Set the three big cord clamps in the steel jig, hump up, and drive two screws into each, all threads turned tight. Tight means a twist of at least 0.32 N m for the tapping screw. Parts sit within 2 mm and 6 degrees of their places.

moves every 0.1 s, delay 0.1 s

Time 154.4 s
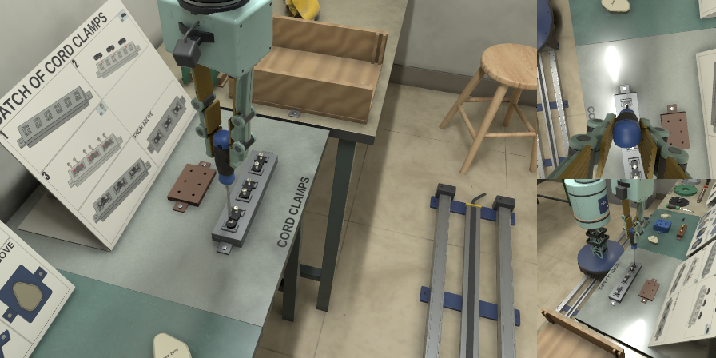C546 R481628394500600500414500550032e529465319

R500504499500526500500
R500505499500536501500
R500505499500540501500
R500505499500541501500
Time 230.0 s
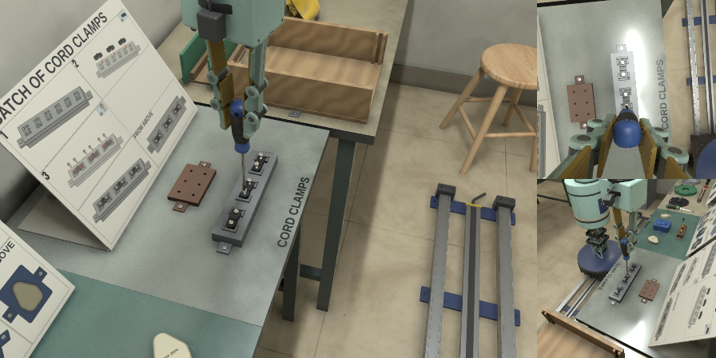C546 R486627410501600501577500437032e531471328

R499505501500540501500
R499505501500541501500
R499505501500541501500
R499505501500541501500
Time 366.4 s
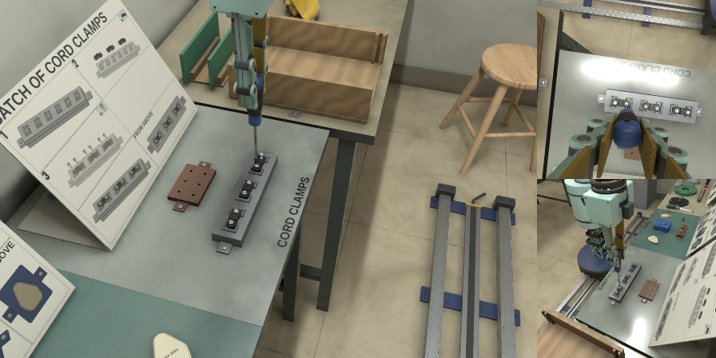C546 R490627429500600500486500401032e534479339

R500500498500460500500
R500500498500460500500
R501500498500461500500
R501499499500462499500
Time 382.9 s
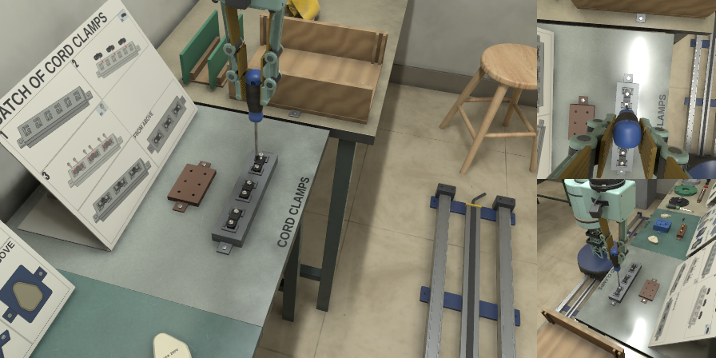C546 R492625429500600500598500479032e535478338

R503500505500460500500
R503500506500461500500
R503500505500461500500
R503500505501461500500
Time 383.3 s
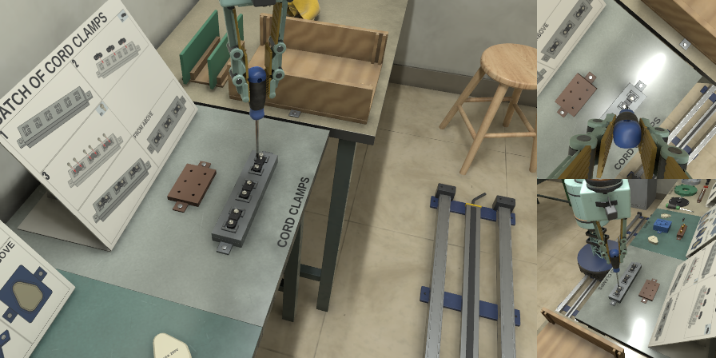C546 R493625430500600500595500532032e535479339

R503500506501461500500
R503500506500461500500
R503500506500461500500
R502500506501460500500
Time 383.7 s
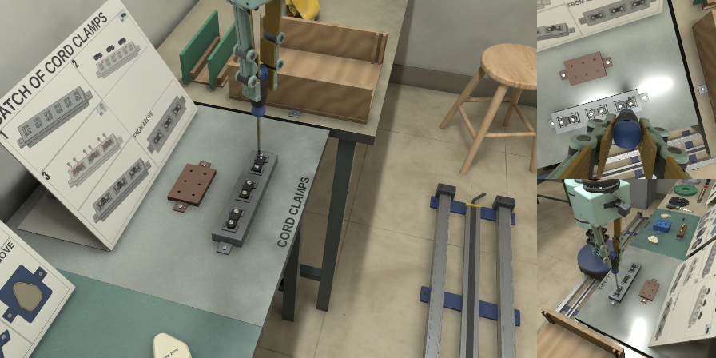C546 R494625433500600500560500580032e536480340

R501500505501460500500
R501500505501461499500
R501500504500461499500
R500500503500461500500
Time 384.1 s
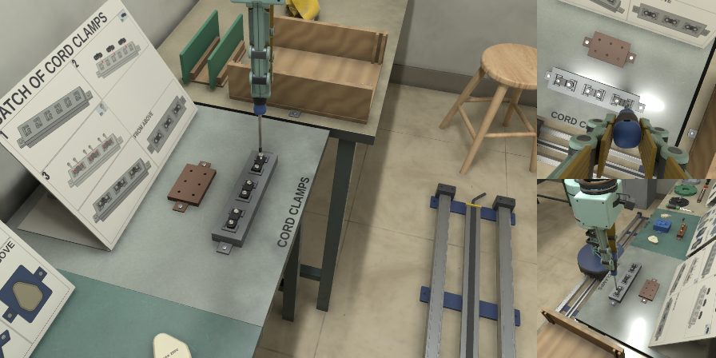C546 R495625436500600501495499600032e536481342

R499501502500461500500
R499501502500461500500
R499502502500460500500
R499502501500464500500
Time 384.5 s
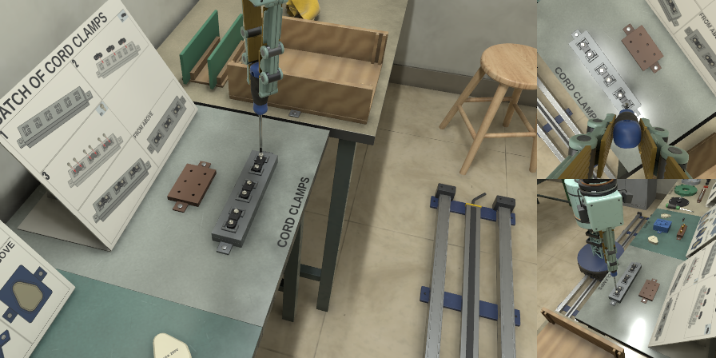C546 R495626436500600500445500584032e536482343

R499505500500481500500
R500508500500500500500
R501506500500519500500
R501504499501533501500
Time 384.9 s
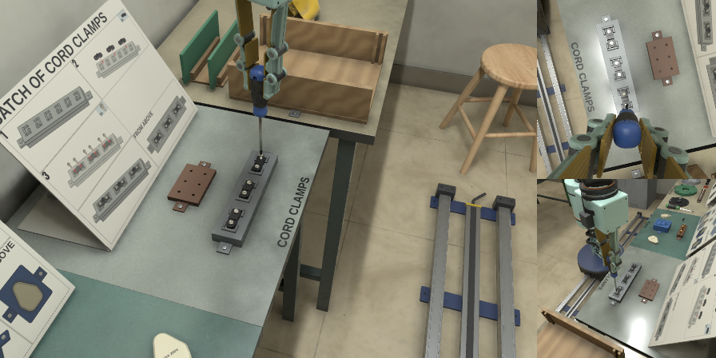C546 R495627437500600500423500564032e536483344

R501504499501532500500
R500504500500517500500
hold
hold
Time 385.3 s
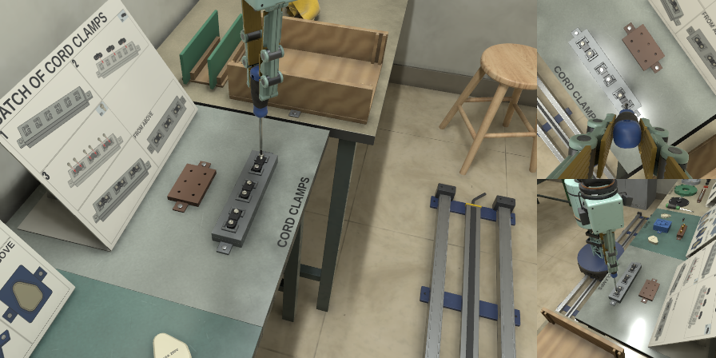C546 R495627437500600500452500588032e536483344

R500504499
R500504499501509500500
R500504499501525500500
R500505499500537500500
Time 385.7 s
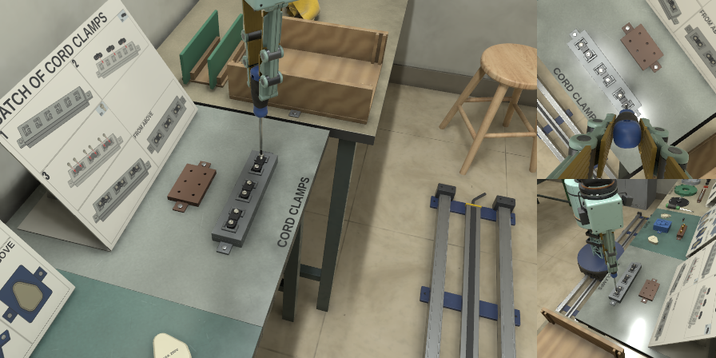C546 R495627436500600500456500590032e536482343

R500505499500540501500
R501505499500540501500
R501505498500541501500
R500505499500541500500
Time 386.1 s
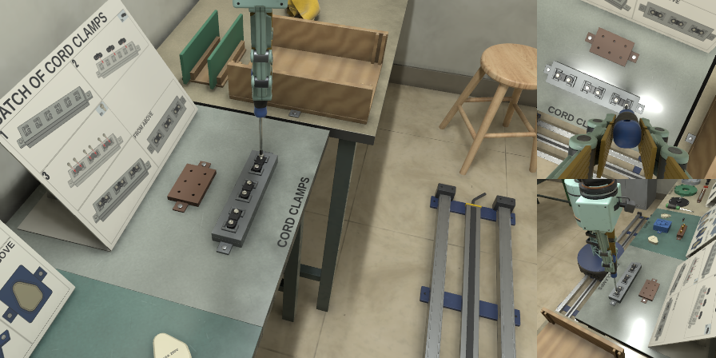C546 R495627436500600500518500598032e536482343

R499505498500541500500
R499505498500541500500
R499505498500541500500
R499505499500541500500
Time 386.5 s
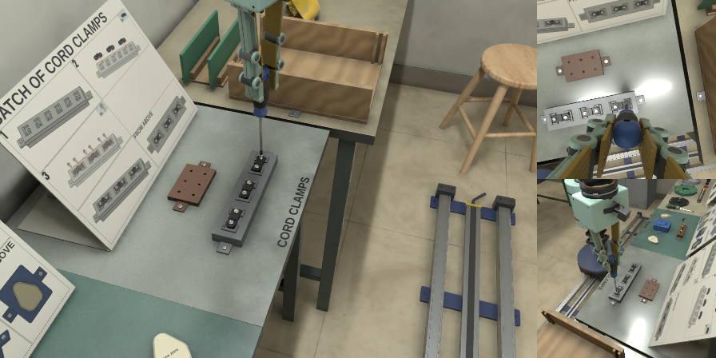C546 R495627435500600501571499571032e536481342

R499505499500541500500
R499505499500540501500
R499505499500541501500
R499505500499541501500
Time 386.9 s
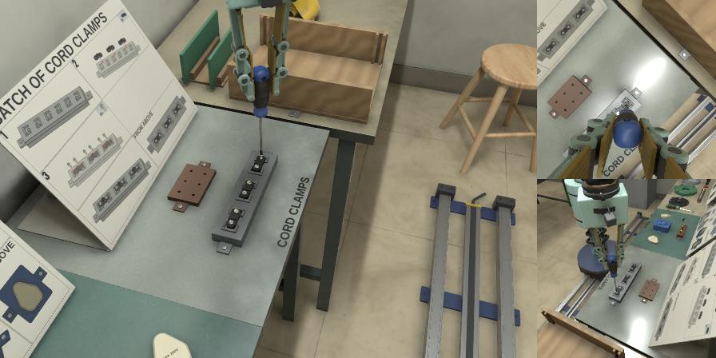C546 R494627435500600501598500518032e535481342

R499505500499541501500
R499505500500541501500
R498505500500541501500
R498505501500542501500
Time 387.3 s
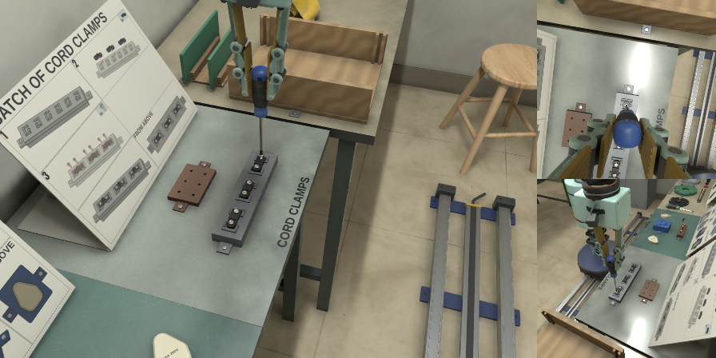C546 R494627435501600501591500459032e535482342

R499505501500542501500
R499505501500541501500
R499505501500541501500
R500505501500541501500
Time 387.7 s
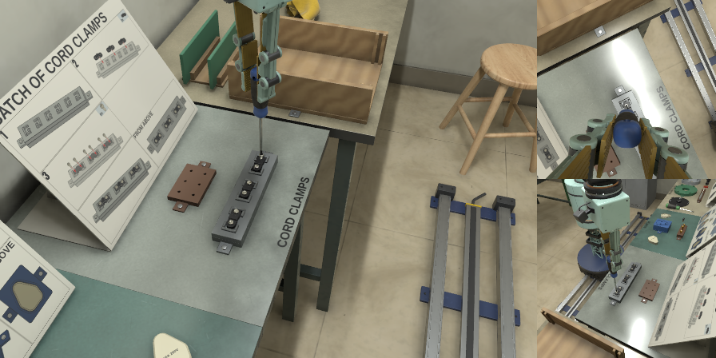C546 R493627435501600500557500418032e534483343

R500505501500542501500
R500505501500543501500
R500505502500543501500
R501505501500542501500
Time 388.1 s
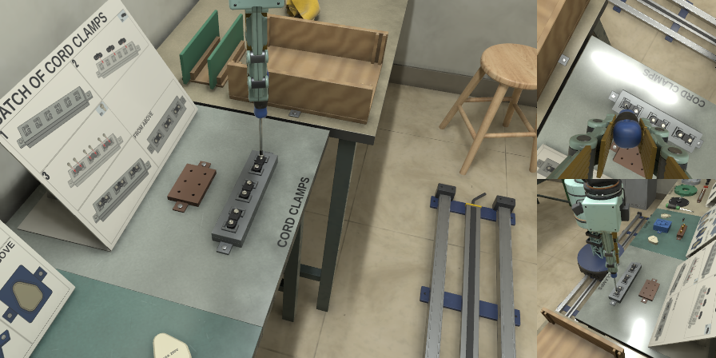C546 R493627436501600500499500400032e534483343

R501505502500542501500
R501505501500541501500
R501505501500538501500
R500505500501524500500
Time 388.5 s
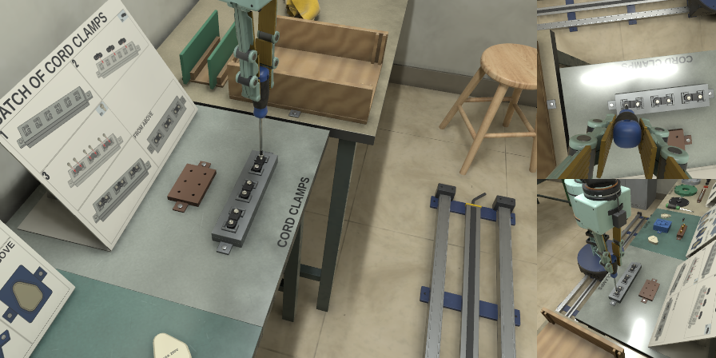C546 R493627436500600500436500423032e535483344

R500504500500509500500
hold
R501504500500502501500
hold
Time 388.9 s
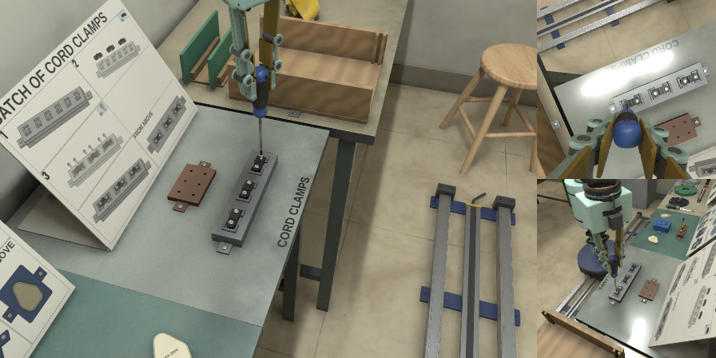C546 R493627436501600500426500433032e534484344

hold
R500499500500495500500
R500494500500487500500
R500493499500476500500
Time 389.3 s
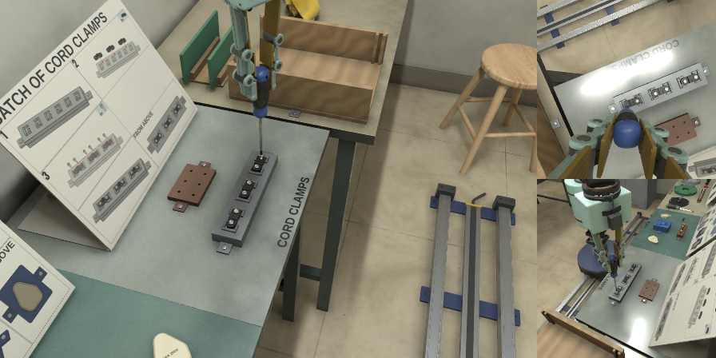C546 R493627436500600500430500429032e535483343

R499496499500465500500
R499500499500460500500
R500500498500460500500
R500500498500460500500
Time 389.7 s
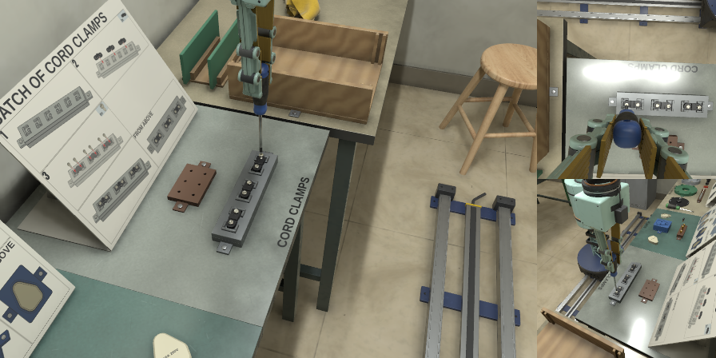C546 R493626436500600500469500405032e535482342

R500499499500460500500
R500499499499461500500
R501500498499461500500
R501500499500460500500
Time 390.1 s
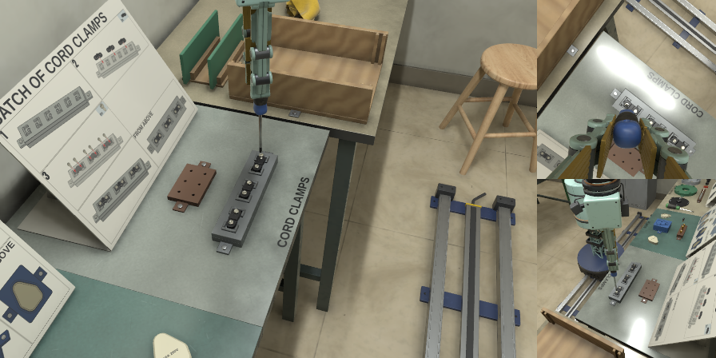C546 R493626435500600500536500407032e535482342

R501500499500460500500
R501499499500460500500
R501500499500460499500
R501499499500461500500
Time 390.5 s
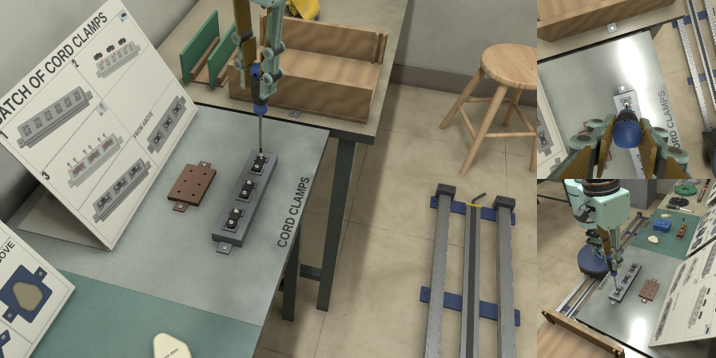C546 R493626435500600500579500439032e535481342

R501500500500461500500
R502500500500461500500
R502500500500461500500
R502500500500461500500
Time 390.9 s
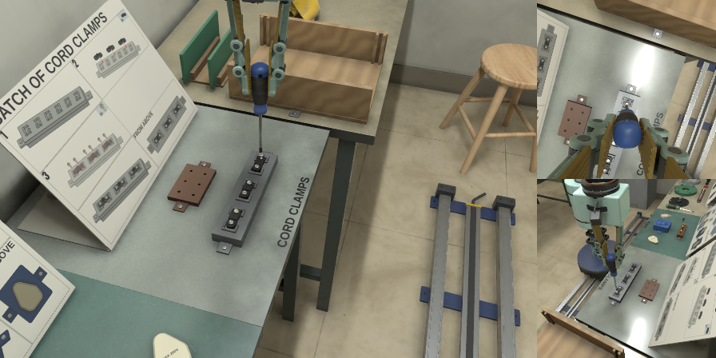C546 R494626435500600500600500503032e536481342

R501500500500461500500
R501500500500461500500
R502499501500461500500
R501499501500461500500
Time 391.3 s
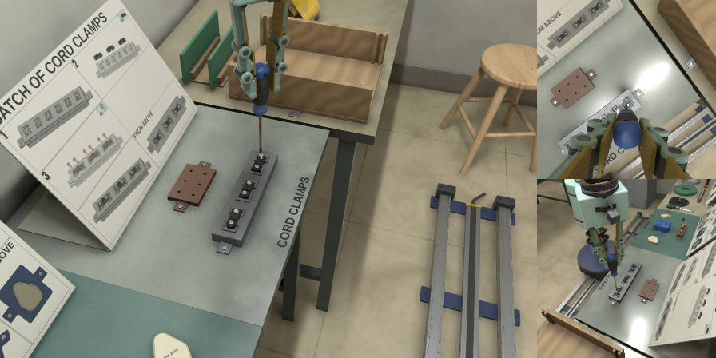C546 R495626435500600500581500559032e536481342

R501500501500461500500
R501500501501461500500
R500500502501461500500
R500499501500461500500
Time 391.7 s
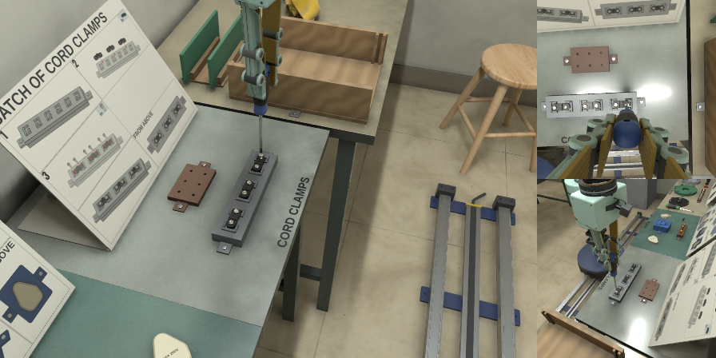C546 R495626435500600500533500594032e536481342

R500500501500461499500
R500501502500461500500
R499501502500462500500
R500502502500461500500
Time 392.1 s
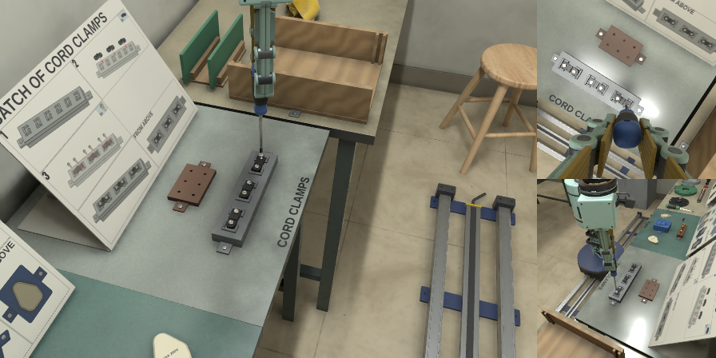C546 R495626436500600500481500598032e536482343

R499501501500460500500
R499502501501460500500
R499503501501471500500
R500506500500490500500
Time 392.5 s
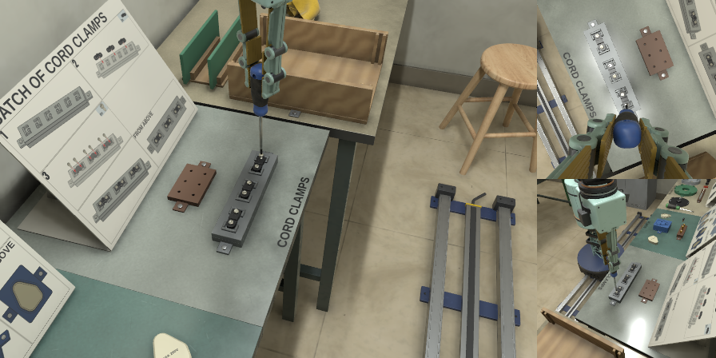C546 R495627437500600501424500565032e536482343

R500506500500510500500
R501504499500528500500
R501505499500537500500
R501505499500540500500
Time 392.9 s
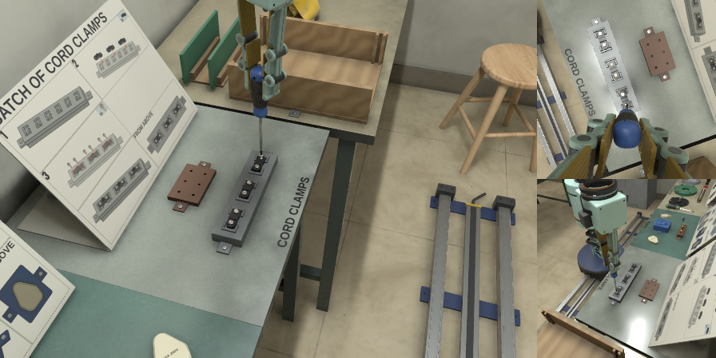C546 R495627436500600500440500580032e536483343

R500505498500541500500
R500505498500542500500
R500505498500542501500
R500505499500541501500
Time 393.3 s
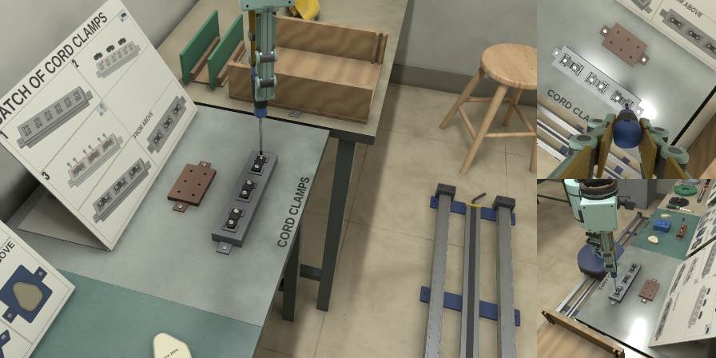C546 R495628436500600501497499600032e536482343

R500505498500541501500
R499505498500542500500
R499505498500542500500
R499505499500541500500
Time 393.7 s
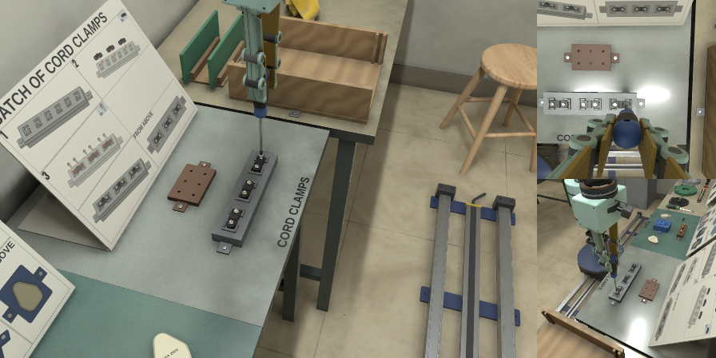C546 R495628435500600501555499583032e536482342

R500505499499541501500
R499505499499541501500
R499505499500541501500
R498505499500542500500
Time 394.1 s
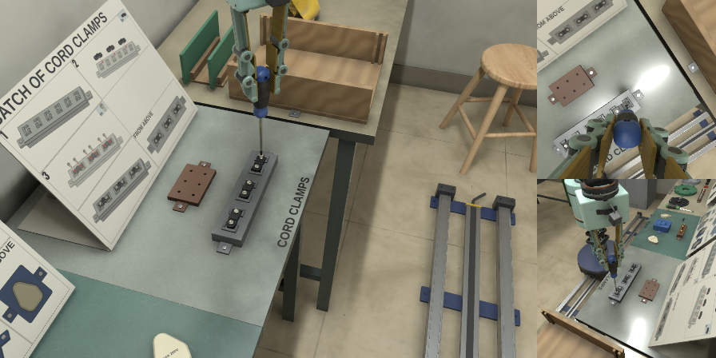C546 R494628435500600501593500537032e535482342

R499505499500542500500
R499505500499541501500
R499505500500541501500
R499505501500541501500
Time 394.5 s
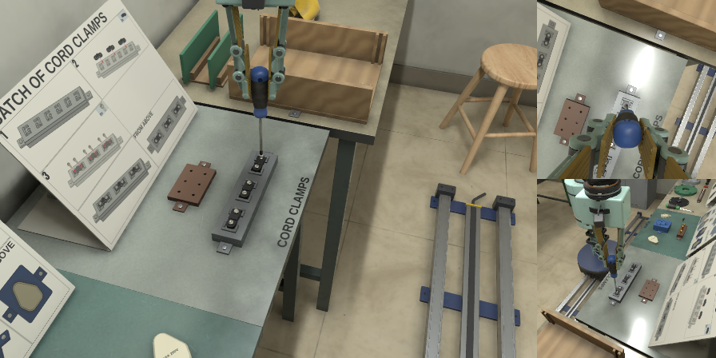C546 R494628435501600501597499477032e535482342

R499505500500541501500
R499505501500542501500
R499505501500542501500
R499505501500541501500
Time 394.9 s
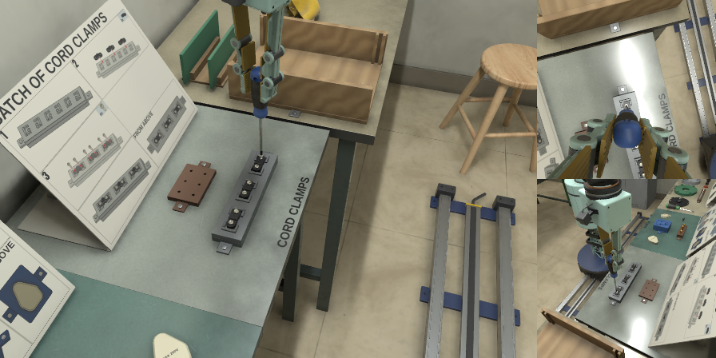C546 R493628435501600500567499425032e534483343

R500505501500541502500
R500505501500541502500
R500505502500541501500
R500505502500542501500
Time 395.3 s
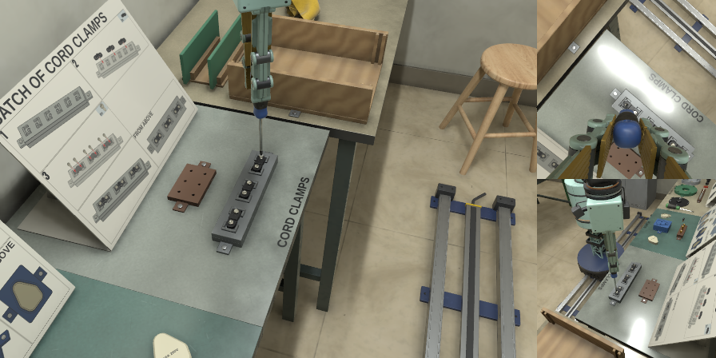C546 R493628435500600500512500401032e534483343

R501505502500542501500
R501505501500541501500
R501505501500541500500
R500505501500542500500
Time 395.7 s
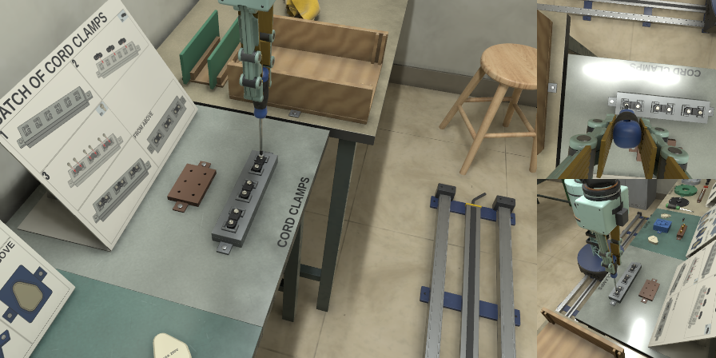C546 R493628436500600500453500412032e535484344

R501505500500531500500
R501505500500514501500
hold
R500505500500502500500
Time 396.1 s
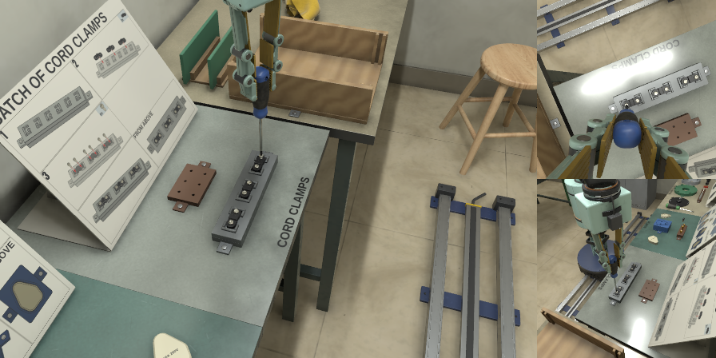C546 R493628437500600500426500432032e535483344

hold
hold
R500501500500498501500
R500495500500492501500
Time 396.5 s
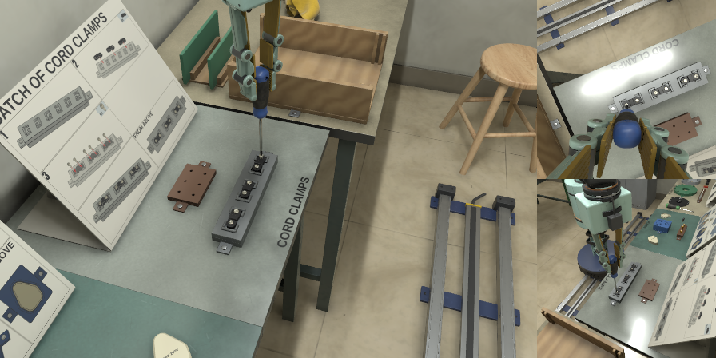C546 R493628437500600500426500433032e535484344

R500493500500481500500
R500495499500468500500
R499499498500461500500
R499500498500460500500
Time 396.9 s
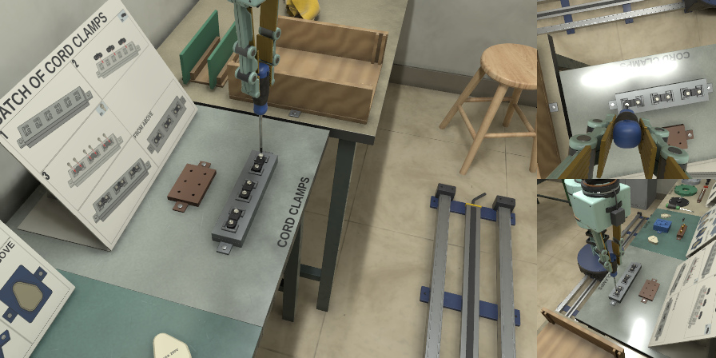C546 R493626436500600500449500414032e535482343

R499499498500460500500
R500500499500460499500
R501500498500460499500
R500500498500460500500
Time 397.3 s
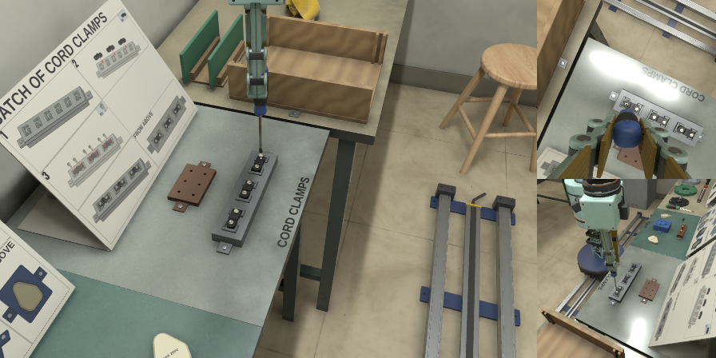C546 R493626436500600500516500401032e535482342

R501499499499460500500
R501499499499460500500
R501500499500461500500
R501500499500461500500
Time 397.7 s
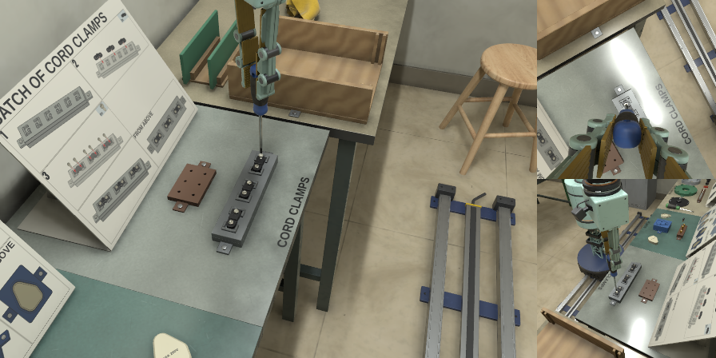C546 R493626435500600500570500429032e535482342

R501499499500461500500
R502500499500461500500
R502500499500461500500
R502500500500461500500
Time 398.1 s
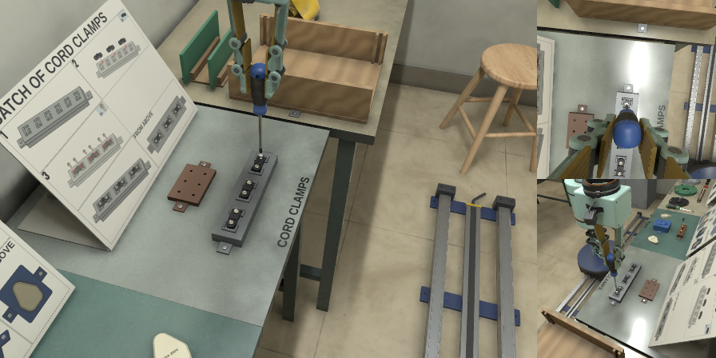C546 R494626434500600500598500481032e535481342

R502500500500461500500
R502500500500461500500
R501499500500461499500
R501499501500461499500
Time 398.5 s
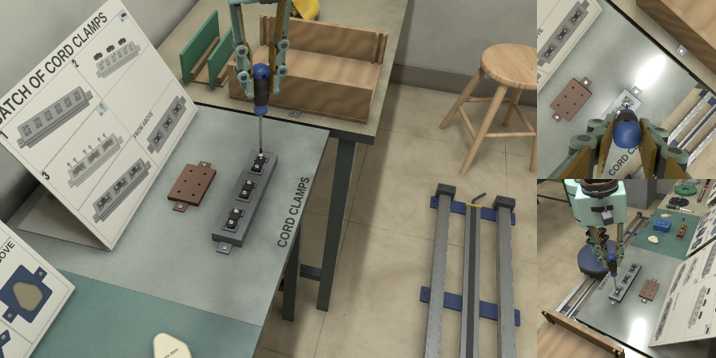C546 R495626435500600500591500541032e536481342

R501500501500461500500
R501501501500461500500
R501500501500461500500
R501499501500461500500
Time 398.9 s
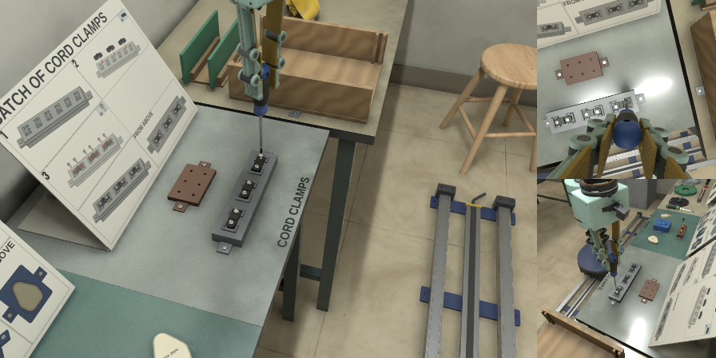C546 R495626435500600500552500585032e536481342

R501499502500461500500
R500500502500461500500
R500501502500461500500
R499501502500461500500
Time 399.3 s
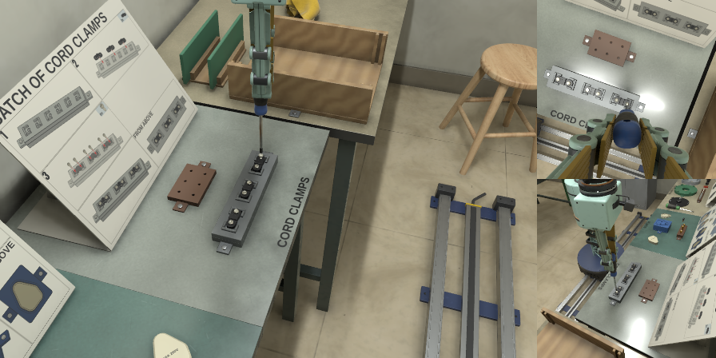C546 R495626436500600500494500600032e536482343

R499501502500461500500
R499502501501461500500
R499502501501460500500
R499502501500464500500
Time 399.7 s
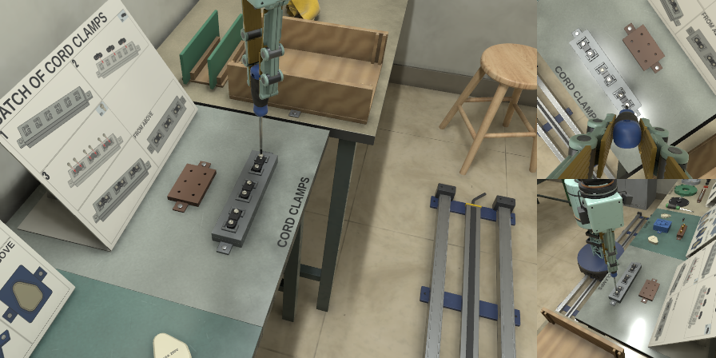C546 R495627436500600501438500579032e536482343

R500504501
R500507500500503500500
R501505499500522501500
R501504499500534501500
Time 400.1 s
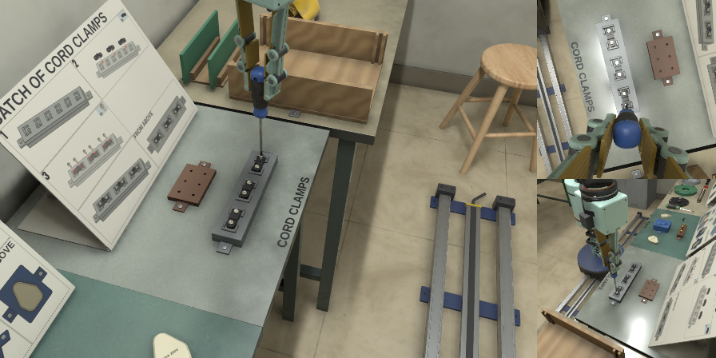C546 R495628437500600500424500565032e536483344

R501505499500539500500
R500505498500541500500
R500505498500542500500
R500505498500542501500
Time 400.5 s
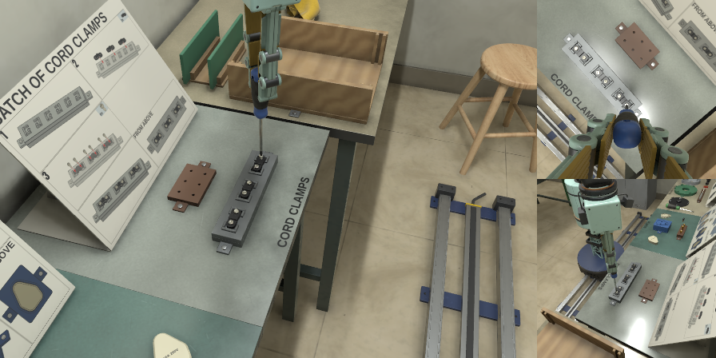C546 R495628436500600501476500597032e536482343

R500505498500541501500
R500504498500541500500
R499504499500542500500
R499505499500542500500
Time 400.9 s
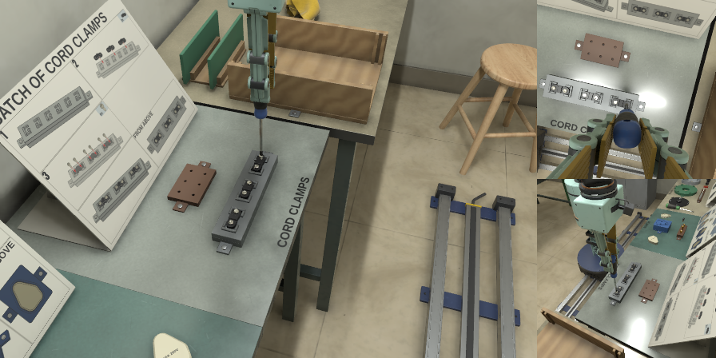C546 R495628435500600501528499596032e536482343

R499505498500541501500
R499505499500541501500
R499505499500541500500
R498505499500541500500
